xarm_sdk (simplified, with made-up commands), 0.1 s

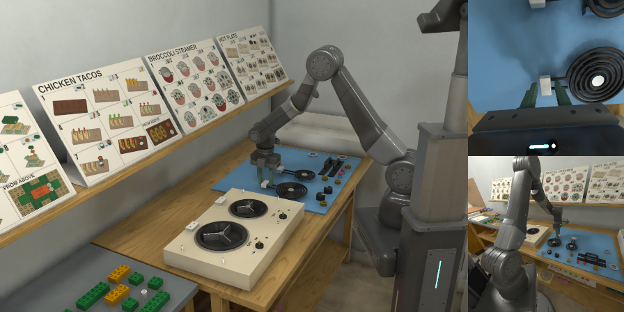R 377 421 44, 0 0 -100, -51 -86 0, 35. Base. Camera -1192 588 830, 92 -3 -39, -4 -100 -3
arm.set_servo_cartesian([376.6, 420.7, 43.7, 179.9, 0.1, -30.8])
arm.set_gripper_position(269)
base.move(0.0, 0.0, 0.0)

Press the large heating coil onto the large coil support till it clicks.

arm.set_servo_cartesian([376.2, 420.8, 43.9, 180.0, 0.1, -30.8])
